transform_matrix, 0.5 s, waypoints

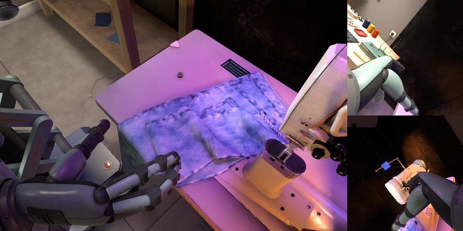R 249 -553 404, 96 17 -21, 22 -96 20, 96, tips 15 -12 123, 21 106 124, 4 106 125, -13 107 122. L 537 80 386, 59 -77 -25, -78 -62 6, 96, tips 15 12 123, 21 -106 124, 4 -106 125, -13 -107 122. Camera 194 -689 685, 36 39 -84, 72 -69 -1
right matrix: 0.170 0.218 0.961 0.249 0.235 -0.956 0.175 -0.553 0.957 0.196 -0.213 0.404; gripper: 0.096; thumb: 0.015 -0.012 0.123; index: 0.021 0.106 0.124; middle: 0.004 0.106 0.125; ring: -0.013 0.107 0.122
left matrix: 0.202 -0.781 0.591 0.537 -0.156 -0.621 -0.768 0.080 0.967 0.063 -0.248 0.386; gripper: 0.096; thumb: 0.015 0.012 0.123; index: 0.021 -0.106 0.124; middle: 0.004 -0.106 0.125; ring: -0.013 -0.107 0.122

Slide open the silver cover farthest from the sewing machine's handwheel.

right matrix: 0.170 0.218 0.961 0.249 0.235 -0.956 0.175 -0.552 0.957 0.196 -0.213 0.404; gripper: 0.080; index: 0.016 0.106 0.124; middle: 0.005 0.054 0.099; ring: -0.012 0.053 0.102
